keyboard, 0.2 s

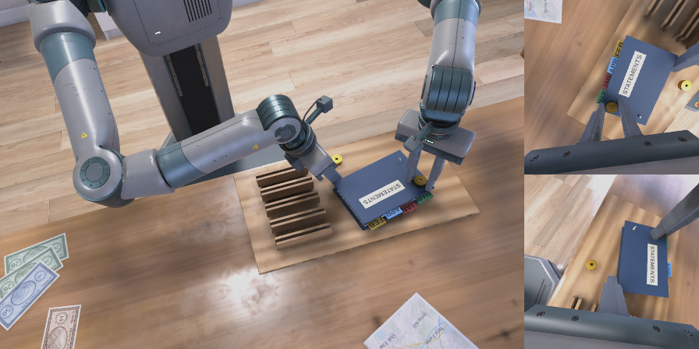R 74 841 581, 43 90 9, 45 -12 -89, 0. L 248 815 547, 0 100 0, -82 0 57, 32. Base. Camera 868, -9 81 58, 99 11 0

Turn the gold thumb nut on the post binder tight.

L> r1 q23
